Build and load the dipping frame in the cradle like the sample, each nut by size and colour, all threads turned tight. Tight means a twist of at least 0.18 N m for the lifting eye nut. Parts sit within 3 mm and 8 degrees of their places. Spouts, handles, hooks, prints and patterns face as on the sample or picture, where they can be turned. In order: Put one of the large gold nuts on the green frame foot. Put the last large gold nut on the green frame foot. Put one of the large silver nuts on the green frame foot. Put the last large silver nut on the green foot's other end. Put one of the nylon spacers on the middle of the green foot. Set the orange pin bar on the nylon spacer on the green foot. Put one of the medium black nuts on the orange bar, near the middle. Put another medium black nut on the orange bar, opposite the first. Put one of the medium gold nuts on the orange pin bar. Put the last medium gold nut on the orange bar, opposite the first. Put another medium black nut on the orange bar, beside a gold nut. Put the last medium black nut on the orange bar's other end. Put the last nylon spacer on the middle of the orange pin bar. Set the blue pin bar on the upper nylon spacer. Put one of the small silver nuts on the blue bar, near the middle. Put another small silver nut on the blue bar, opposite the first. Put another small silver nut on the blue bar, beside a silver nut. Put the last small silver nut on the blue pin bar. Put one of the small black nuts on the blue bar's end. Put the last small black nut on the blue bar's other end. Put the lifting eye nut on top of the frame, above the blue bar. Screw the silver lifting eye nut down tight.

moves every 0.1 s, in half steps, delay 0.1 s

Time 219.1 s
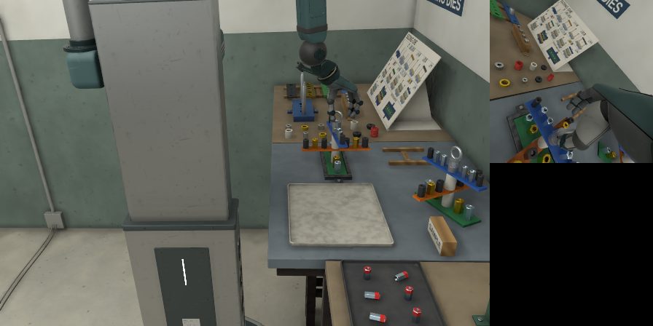C527 R568624572500600499592501539053t511511624i524580626m506579625e527485551

R546500512502502499500t506502500
R548500485502508499500
R531500459500512500500t501506500
R508500449500510500500t498506500
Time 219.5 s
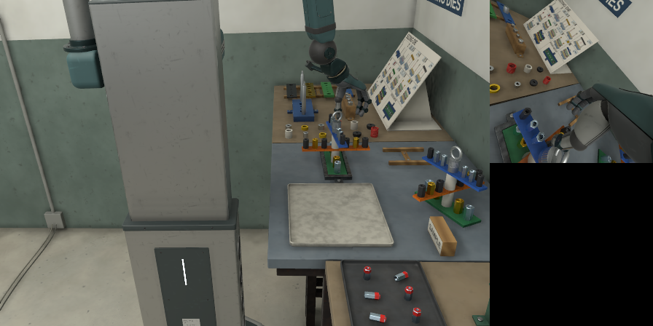C527 R575624572500600500593500536053t520511624i524580626m506579625e528486550

R478500457500506500500t495503499
R458502471t495499499
R451502500500496500500t496497500
R454502525500490500500t498496500
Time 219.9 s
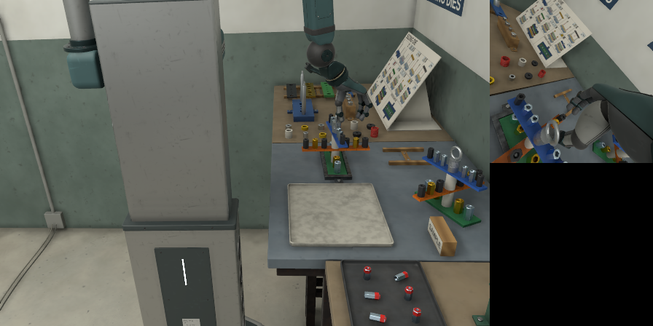C527 R570624565500600500594500533046t514518623i523580626m506579625e529485546

R475502545500488500500t500495501
R500502549500490500500
R526500537t505497501
R544500519500500500500t506500500
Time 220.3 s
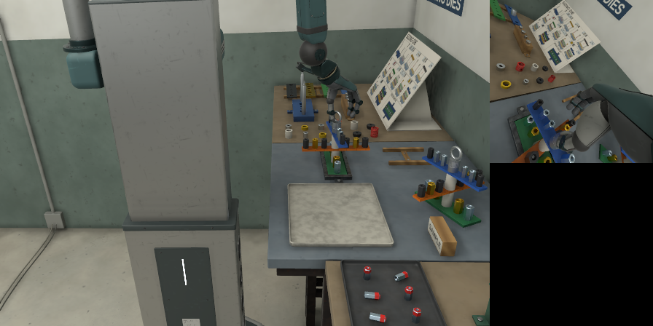C527 R568624572500600500592500539054t511511624i523580626m506579625e527485551

R548500491500506500500t505503500
R539500467500510500500t501505500
R513500452502512499500t499505500
R489500451500510500500t495504500
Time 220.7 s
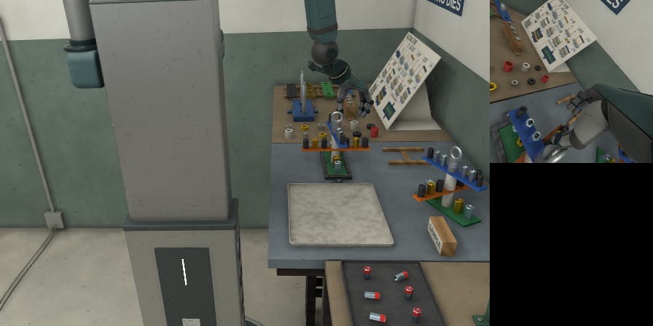C527 R576624569500600500594500534049t521516624i523580626m506579625e529486547

R463502467500504500500t494500500
R449502492500498500500t495498500
R452502521499492498500t498496500
R469502541499488498500
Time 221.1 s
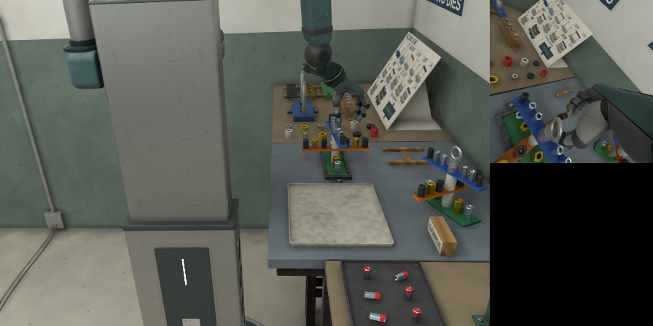C527 R568624566500600500594500534047t512518624i523580626m506579625e529485547

R495502547500488500500t502496500
R520500544t504497500
R539500523t506499500
R549500500500504500500t505503500
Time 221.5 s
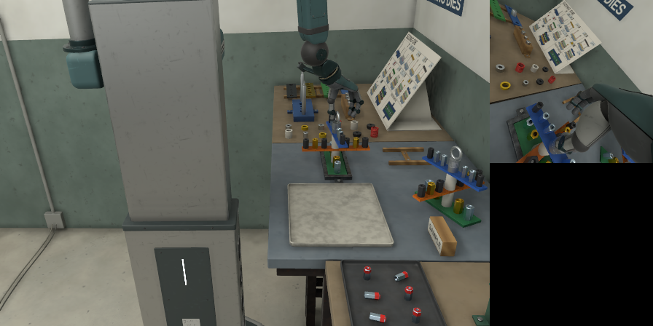C527 R570624574500600500592500539055t515509624i523580626m506579625e528486551

R540500471500510500500t502505500
R523500454500512500500t499506500
R493500451500510500500
R467502461t495501500
